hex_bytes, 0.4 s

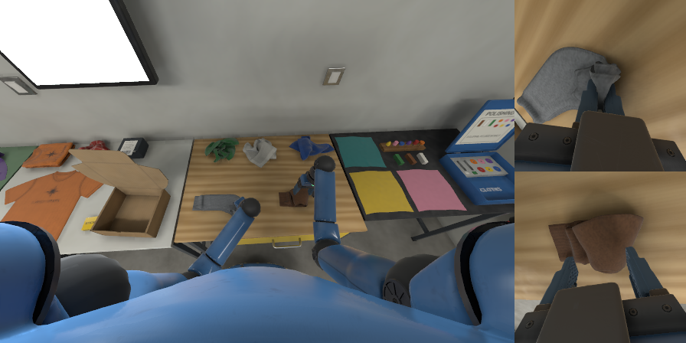R 225 761 393, -17 98 -1, 98 17 6, 68. L -89 823 329, -29 90 34, 57 45 -69, 12. Base. Head 0 56. Camera 1642, 0 83 56, 100 0 0

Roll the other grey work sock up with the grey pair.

80080080080080080045F7F576B7135628337DEEC1800800800800800
